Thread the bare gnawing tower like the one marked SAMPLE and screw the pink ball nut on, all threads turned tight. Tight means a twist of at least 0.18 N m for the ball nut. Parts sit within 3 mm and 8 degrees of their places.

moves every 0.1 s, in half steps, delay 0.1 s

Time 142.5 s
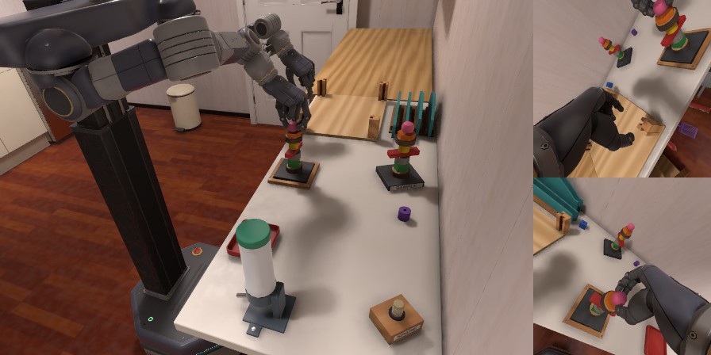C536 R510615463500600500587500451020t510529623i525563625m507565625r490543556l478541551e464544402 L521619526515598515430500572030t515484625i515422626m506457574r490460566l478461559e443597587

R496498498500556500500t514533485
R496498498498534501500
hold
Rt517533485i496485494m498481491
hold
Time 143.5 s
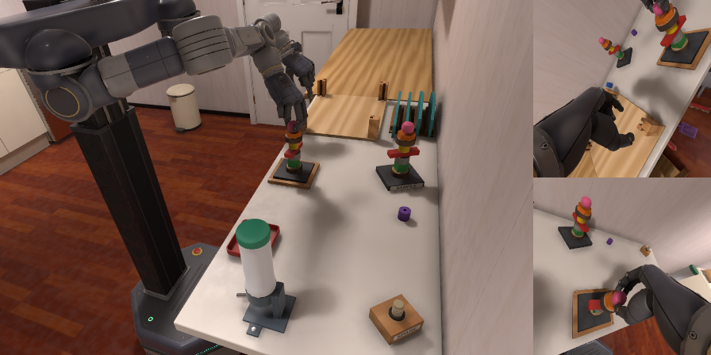C536 R510615462500600500550500413020t511530623i525564625m507565625r490543556l478541551e467547414 L521619526515598515430500572030t515484625i515422626m506457574r490460566l478461559e443597587

R496498498500542500500t518534484
R497498500500516500500
R500498500500504500500t519533485i496482494m499485494
hold
Rt514525490i497486495m499489495
R500500500502500499500t506509498i499495498m500496498
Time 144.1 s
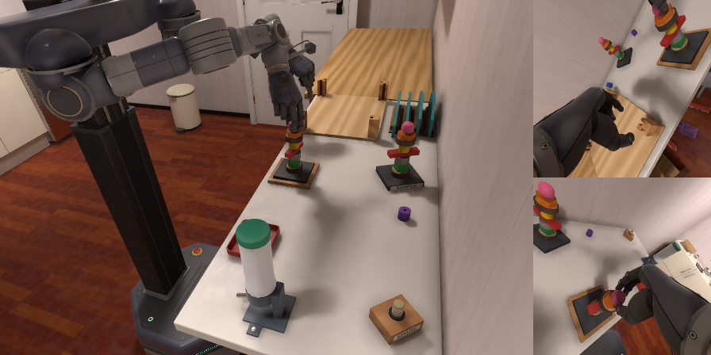C536 R509615462500600500526500404019t510531623i525565625m506563625r490543556l478541551e468549421 L521619526515598515430500572030t515484625i515422626m506457574r490460566l478461559e443597587

R500498500502498499500t500499500i500501500m500501500
R500492500500494500500t500498500i500502500m500502500
R497486500500488500500t501497500i500503500m500503500e496482498
R497480500500480500500t502497500i500504500m500504500
R497476500500472500500t504487501i499512501m500512500r500498504l500500503
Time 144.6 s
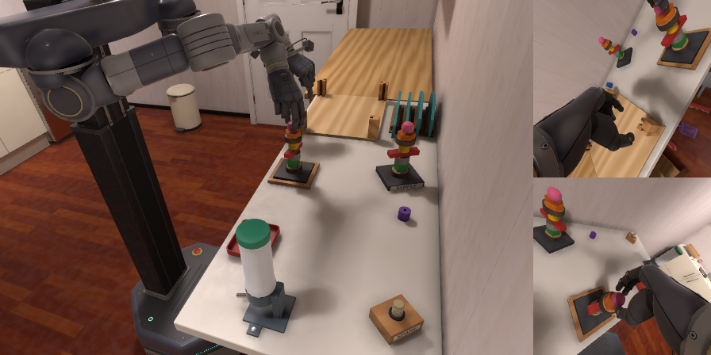C536 R510613462500600500533500406026t509526623i525568625m506567625r490543556l478541551e468547420 L521619526515598515430500572030t515484625i515422626m506457574r490460566l478461559e443597587

R496474498500468500500t504487501r500499503l500499503
R497472497500466500500t504490501i499507500m500509500r500498507l501498506
R496472498500466500500t503497500r500499504l500499503
R492474496500466500500r500500504
R475480479500466500500r500500502l500500502e480472449
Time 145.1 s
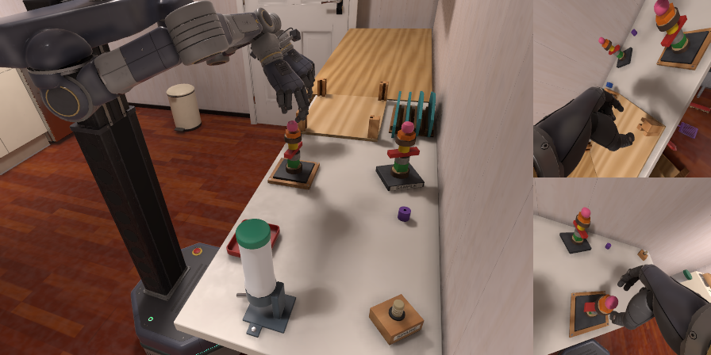C536 R509606462500600499560500420050t514514624i524579625m506579625r490541562l478540556e466541413 L521619526515598515430500572030t515484625i515422626m506457574r490460566l478461559e443597587

R457486461500466500500r500500502e476480424
R445488450503466500500r500500502e472498411
R441490445501466502500r500500502l501500502e466500406
R441490448500466500500r500499501e464512410
R445490452500468500500r500499501e461516416
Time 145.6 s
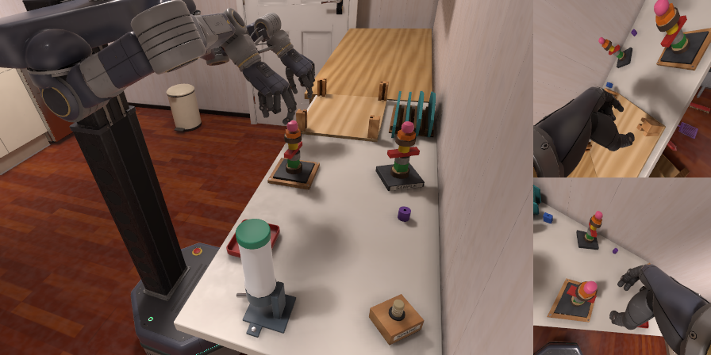C536 R497602451500600500583500444050t515515624i524579625m506580625r490541566l479540559e458538393 L521619526515598515431500572030t515484625i515422626m506457574r490460566l478461559e443597587

R455492462500474500500
R467494473500482500500
R483498486
R493500495498498501500
hold
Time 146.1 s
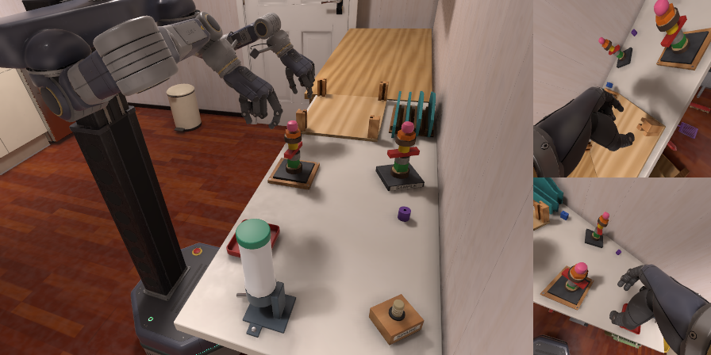C536 R489601443500600500591500459050t515515624i524579625m506580625r490540566l479540559e450539378 L521619526515598515430500572030t515484625i515422626m506457574r490460566l478461559e443597587

hold
R502506499506500498500 L497500484494496505500
R506514501512500495500 L494502468489494512500
R513524500518500493500 L492504450483492517500
R520534502522500489500 L493506435477488522500
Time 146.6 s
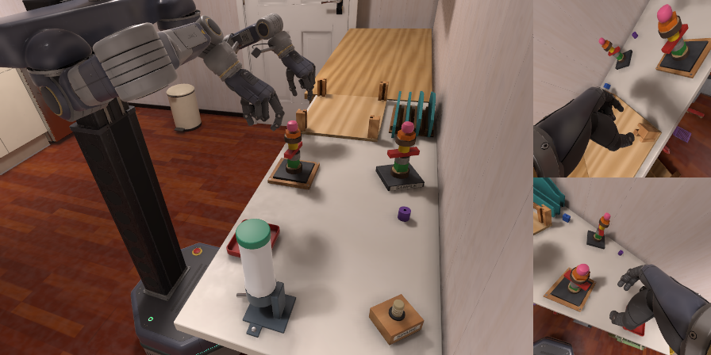C536 R490603444502600505591500459050t515515624i524579625m506580625r490540566l479540559e450541376 L520620522509599509428500570030t515484625i515422626m506457574r490460566l478461559e446597587

R523538502524500488500 L492508431475488523500e543510483
R521540503527500488500 L491508430472488523500
R521540503528500487500e480552467 L489508431471488522500
R521540503528500487500e478552471 L489510431471488522500
R522540505528500487500 L489510431471488522500
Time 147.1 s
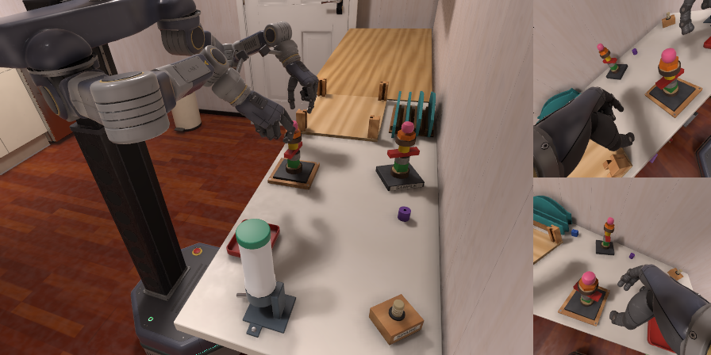C536 R498615446514594531591500459050t515515624i524579625m506580625r490540566l479540559e445557366 L517623500486597481420500560030t515484625i515422626m506457574r490460566l478461559e457604580

R524542504527500488500 L489510431471486522500
R524540504525500487500 L489510431471486519500
R522540505525500487500 L488512432470488517500e499538467
R517540512521500491500 L485518435473490515500
R514542517512500495500e499552508 L485524442479492512500
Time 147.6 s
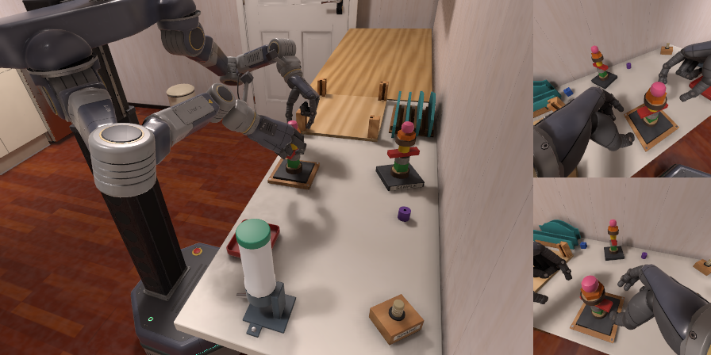C536 R505625448522583551592500460050t515515624i524579625m506580625r490540566l479540559e440572361 L515626482474586456414500551030t515484625i515422626m506457574r490460566l478461559e458612573

R511538522e513534515 L483534454488494507500
R508532522e517528520 L484538469
R506524516e512522514 L487528482
R501514510e508512509 L492514491
R500504503502502499500e504502505 L495504497
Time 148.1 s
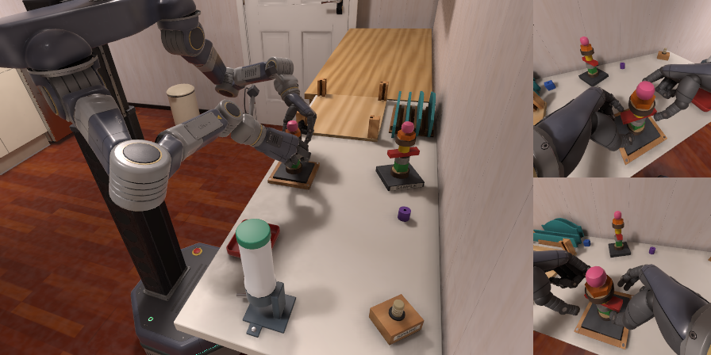C536 R508634454523581554592501460050t515515624i524579625m506580625r490540566l479540559e441583365 L512634472471581448412500548030t515484625i515422626m506457574r490460566l478461559e454620567

Re501500502
hold
hold
R499498498 L496498501
R500498497 L494500502
R503498497 L493500504
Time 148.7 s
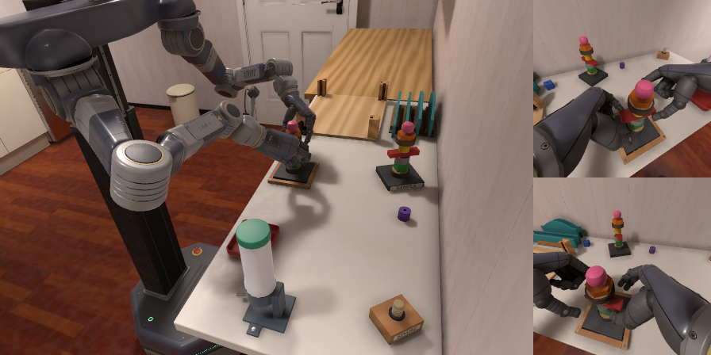C536 R508634454524581554591500459050t515515624i524579625m506580625r490540566l479540559e442583365 L511634472472581449412500548030t515484625i515422626m506457574r490460566l478461559e454621566

R503498497 L494498502
R503500497 L494498502
L494500502
R502498496 L493500501
R502498496 Li500502499
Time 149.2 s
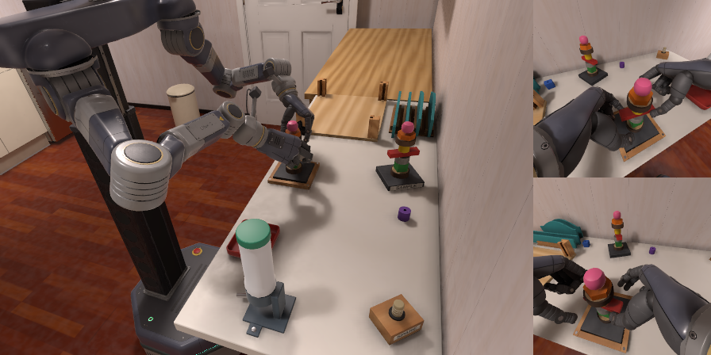C536 R509634453524581554591501459052t515513624i524579625m506580625r490540566l479540559e442583365 L510634473472581449412500548031t515484625i515420626m506457574r490460566l478461559e452621567

Rt500503500 L496498501i500503499
Li500504499
Rt500505500
Li500505500
Rt500506500
R502500499t500506500 L496498501i501506500
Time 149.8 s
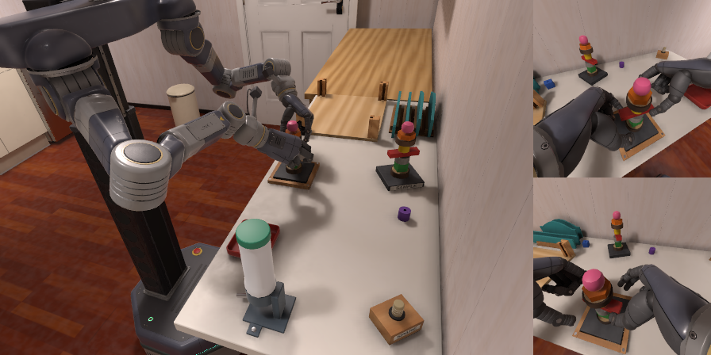C536 R509634453524581554591500459053t515512624i524579625m506580625r490540566l479540559e442583365 L510634473471581449412500548031t515484625i514420625m506457574r490460566l478461559e452621567

Rt500507500
R500498497 L494500502i501507500
R502498496
Rt501508500 L493498501
R505500496499500498500 L493498501i501508499
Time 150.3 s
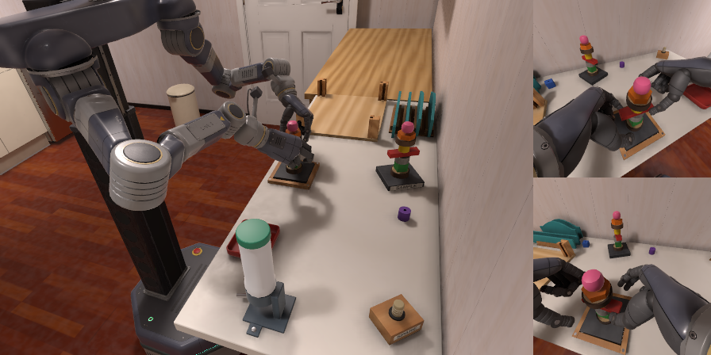C536 R510634453523581554591501460052t515512625i524579625m506580625r490540566l479540559e442583365 L509634473472581449412500548031t515484625i515420626m506457574r490460566l478461559e451621567

Rt501509500 L493500501i501509499
Li501510499
Rt500511499
Rt500512499 Li501511499
Li501512499
Rt500513499
Li501513499
R497498500 L500498497
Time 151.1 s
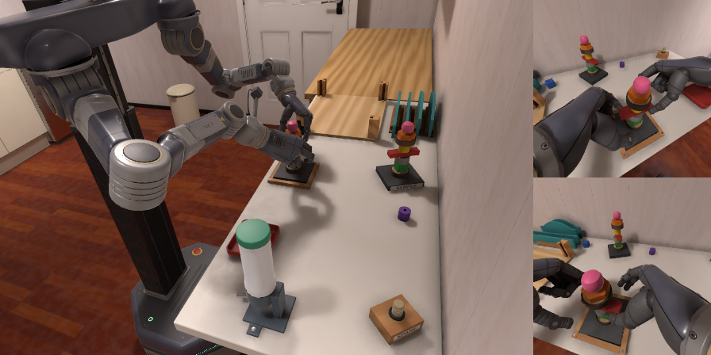C536 R510634453523581554592500460053t515512625i524579625m506580625r490540566l479540559e442582365 L509634473472581449412500548031t515484625i515420625m506457574r490460566l478461559e451622567

R490498503t501514498 L505498493i501513499
R485500504 L510500494i501512498
R483498501 L513496497
R484484493e494488492 L512484505
R485470482t500504500e487470482 L511470517i500502500
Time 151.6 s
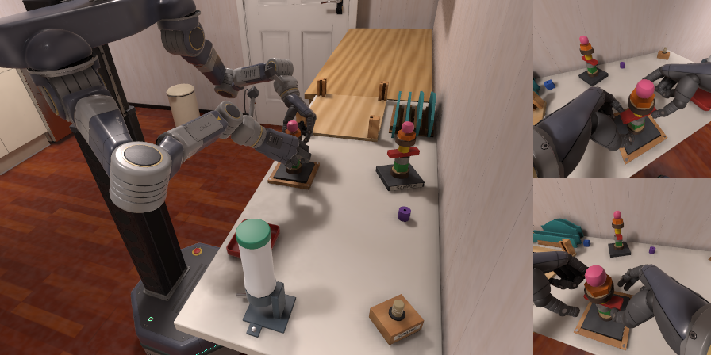C536 R508634454524581554591500460044t516520624i524579625m506580625r490540566l479540559e441584365 L512634472471581449412500548026t515484625i516429624m506457574r490460566l478461559e454621566

R482450469t500501500e476454471 L514452530i500500501
R478436458t499496501 L519436539i499494501
R477430454t499492501 L523430543i499492501
R477432457t499492501e453438469 L522432542e526458525
R482446466t500494500e461446478 L517444533i500496500e519464520
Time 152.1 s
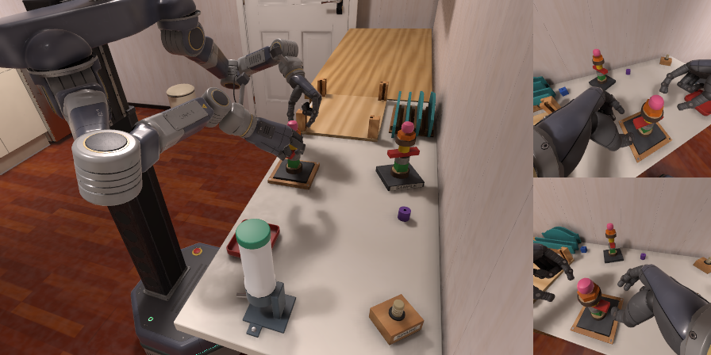C536 R503619443524581554591500459046t515519624i524579625m506580625r490540566l479540559e431568355 L518619482472581449412500548028t515484625i515425625m506457574r490460566l478461559e461611573

R486464477 L511462522e515476511
R493482488 L505482512e508488506
L500494503
hold
hold
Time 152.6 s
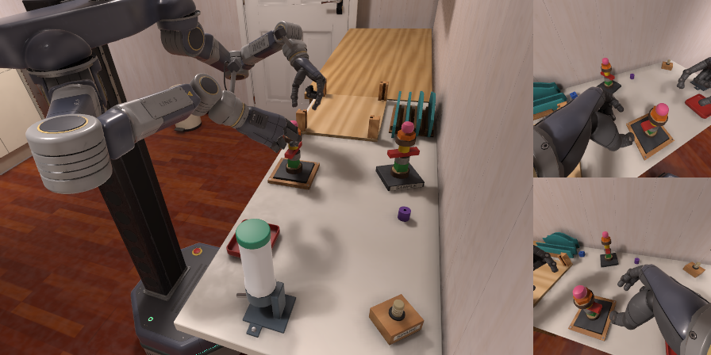C536 R500612439524581554591500460050t515514624i524579625m506580625r490540566l479540559e427564353 L520612486472581449412500548030t515484625i515423625m506457574r490460566l478461559e463608575

R497498500
hold
hold
L497500500
hold
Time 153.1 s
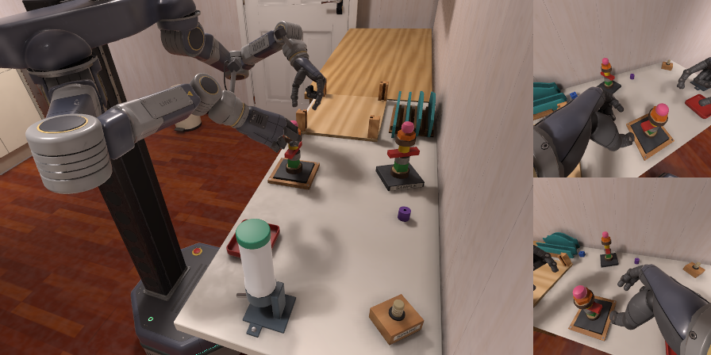C536 R500612439524581554591500460050t515514624i524579625m506580625r490540566l479540559e427563353 L520612486472581449412500548030t515484625i515422625m506457574r490460566l478461559e463608574

hold
hold
hold
hold
hold
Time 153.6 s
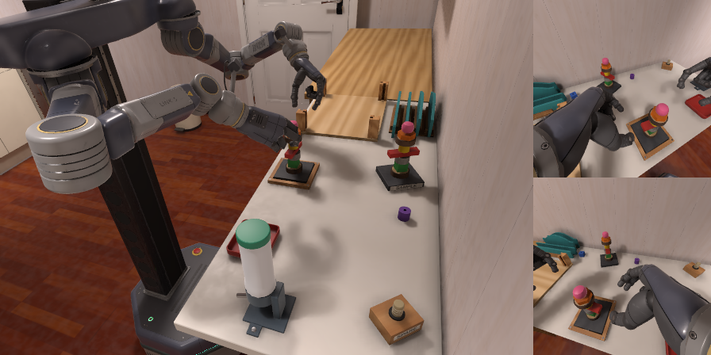C536 R500612439524581554591500460050t515514624i524579625m506580625r490540566l479540559e427563353 L520612486472581449412500548030t515484625i515422625m506457574r490460566l478461559e462608574

done
